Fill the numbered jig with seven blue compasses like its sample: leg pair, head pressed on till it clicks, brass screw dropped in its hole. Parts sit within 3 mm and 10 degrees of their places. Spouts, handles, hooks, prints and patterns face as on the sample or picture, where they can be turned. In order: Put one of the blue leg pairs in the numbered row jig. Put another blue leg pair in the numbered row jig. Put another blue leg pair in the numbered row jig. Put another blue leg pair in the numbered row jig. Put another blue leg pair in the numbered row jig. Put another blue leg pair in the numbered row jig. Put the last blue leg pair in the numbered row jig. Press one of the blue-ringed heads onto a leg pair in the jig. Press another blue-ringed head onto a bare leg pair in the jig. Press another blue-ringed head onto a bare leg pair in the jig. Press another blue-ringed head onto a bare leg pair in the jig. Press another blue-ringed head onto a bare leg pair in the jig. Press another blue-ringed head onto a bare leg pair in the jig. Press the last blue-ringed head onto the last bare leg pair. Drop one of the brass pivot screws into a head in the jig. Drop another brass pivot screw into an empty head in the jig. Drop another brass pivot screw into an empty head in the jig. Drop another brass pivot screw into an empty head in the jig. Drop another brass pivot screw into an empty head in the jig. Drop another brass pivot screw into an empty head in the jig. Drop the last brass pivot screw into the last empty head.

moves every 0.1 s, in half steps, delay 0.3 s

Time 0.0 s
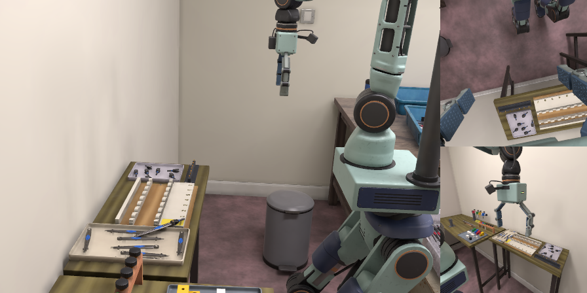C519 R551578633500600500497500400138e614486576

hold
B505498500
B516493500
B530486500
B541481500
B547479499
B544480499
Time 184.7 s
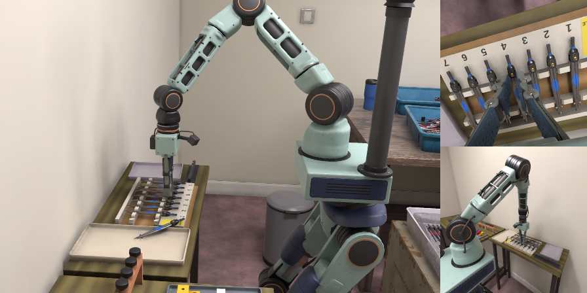C519 R466647595501600501495501400013e522514620

R522484610e550494553
R525496622500500500500e547500555
R525500625e543504553
R525502629e543508553
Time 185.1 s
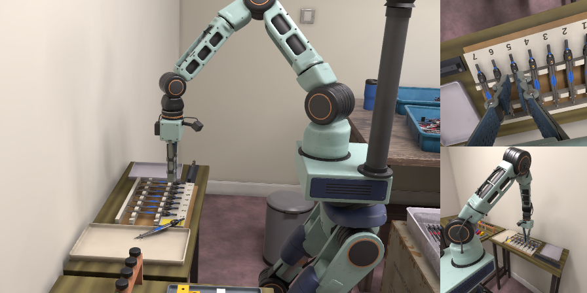C519 R470641612500600500495500400013e532511628

R524502627e540512550
R525504625e538518547
R523510616e531522544
R518520590501500502500e519524538
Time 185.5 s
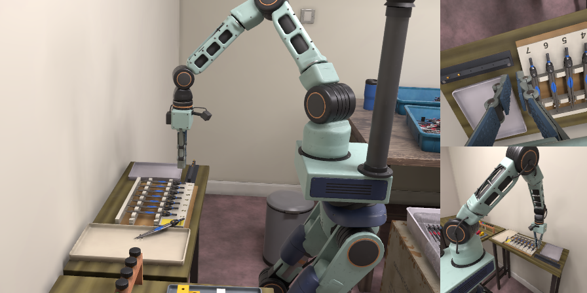C519 R475641640500600500495500400013e541513640

R509532555
R505530521
R502516506
hold
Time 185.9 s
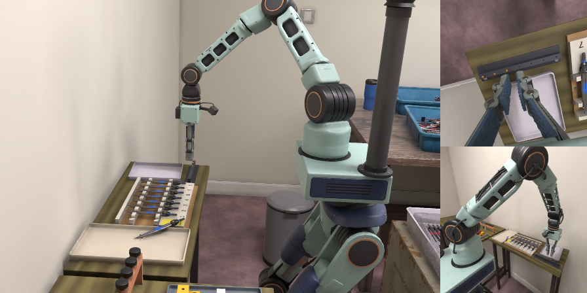C519 R479645659500600499495499400013e546518648

hold
hold
R499512498
R499524498
R498518501
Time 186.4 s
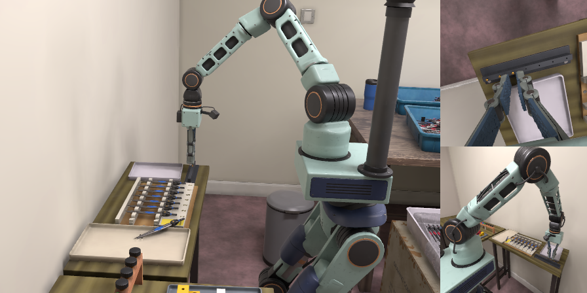C519 R480647660500600500495500400013e545519649

R500506500
hold
hold
hold
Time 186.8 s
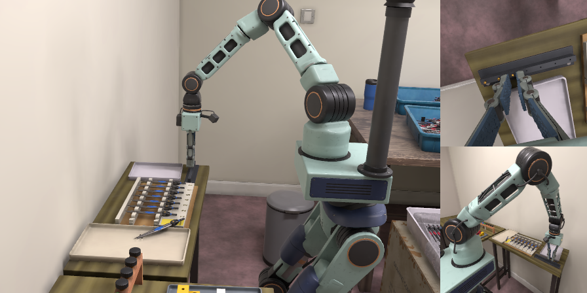C519 R479650660500600500495500400013e544521650

hold
R499500498
hold
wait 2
R500500500500500500487
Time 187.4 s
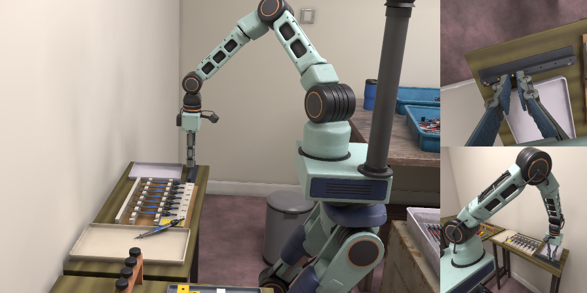C519 R480650660500600500495500400013e543521649

hold
hold
hold
hold
hold
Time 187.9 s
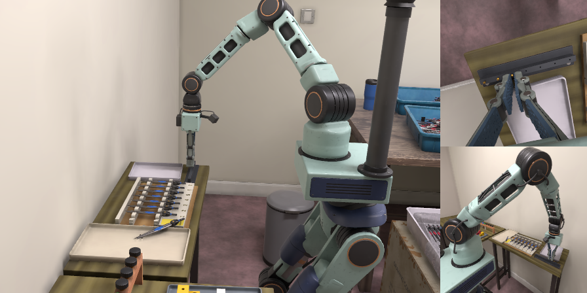C519 R479650660500600500495500400003e543521649

R500494500
R500486500
R501470494
R498450484
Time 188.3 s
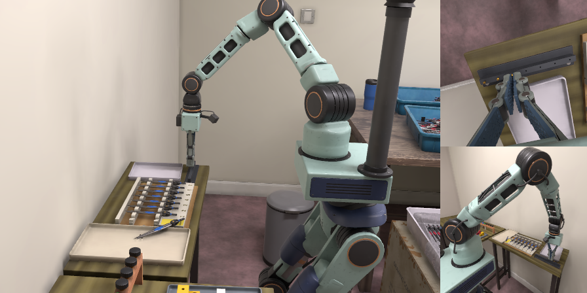C519 R479650660500600500495500400002e544521649

R492450457
R481470415e485474464
R473492386500500497500e468482459
R473500379e459488456
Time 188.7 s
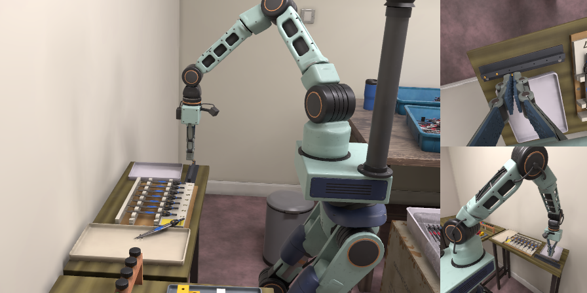C519 R478640653499600500495500400002e546515645

R474500376e459490453
R472500378e459492453
R473506382e455498454
R476516387e453506458
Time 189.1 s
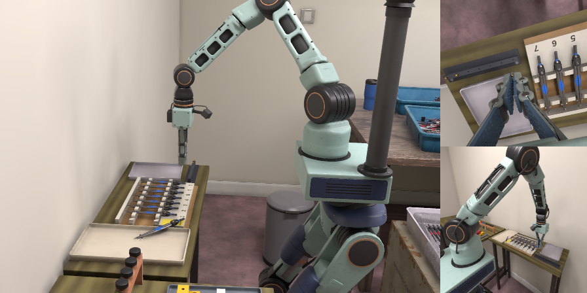C519 R473640630501600501495501400002e538511635

R483526414
R489536454
R496532483
hold
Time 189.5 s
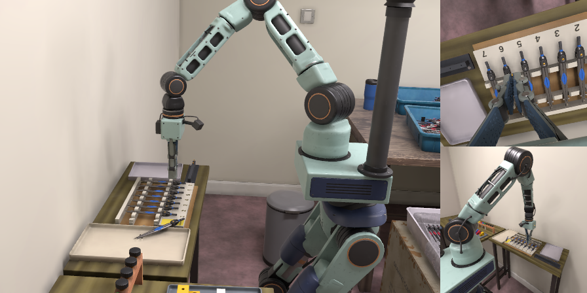C519 R467643606501600501495501400002e527512625

hold
hold
hold
R500502500
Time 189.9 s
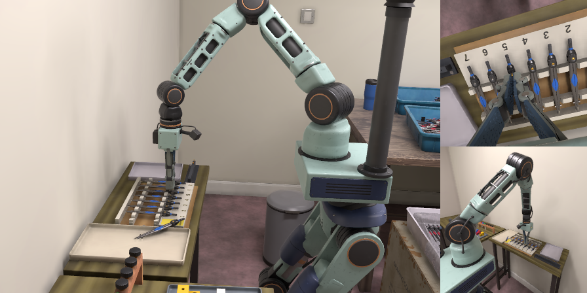C519 R467647604500600501495501400002e525514625

R498504501
R498506501
R501506502
R501506502
R500508500
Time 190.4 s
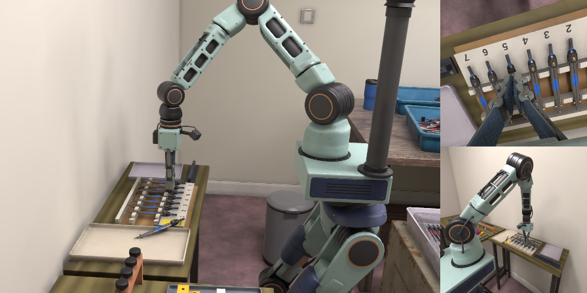C519 R467648605500600501495501400002e524515625

hold
hold
R500500500
hold
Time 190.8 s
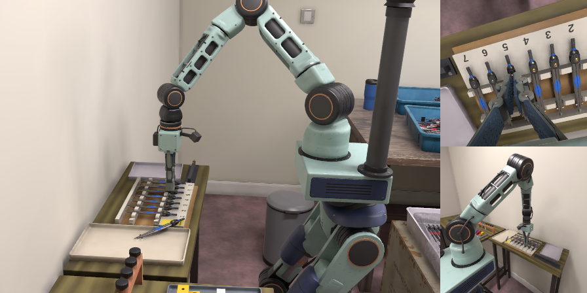C519 R467649605500600501495501400002e523516625

hold
R500500500500500500510
R500498500500500500507
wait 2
R500492500
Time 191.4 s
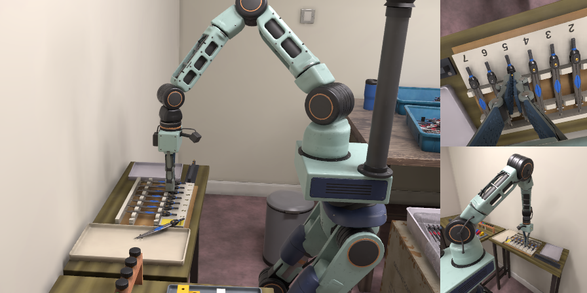C519 R467649605500600501495501400009e523516625

R501478502
R504466517
R510462545
R516470577
